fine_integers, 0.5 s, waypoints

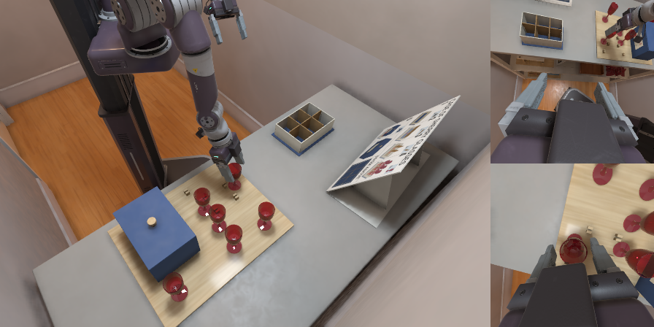R 274 -432 99, 26 -16 -95, -53 -85 0, 68. L 317 8 301, 22 -65 -73, -90 -43 11, 94. Base. Camera 226 -984 845, 9 61 -79, 99 -13 1
27437,-43231,9910,29051,-8322,4625,6790,31704,837,30063,21858,-13148,7686,9400,0,0,0

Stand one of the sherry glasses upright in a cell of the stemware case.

27449,-43260,9910,29095,-8192,4681,3854,31738,804,30058,21850,-13146,7701,9400,1,-7,5
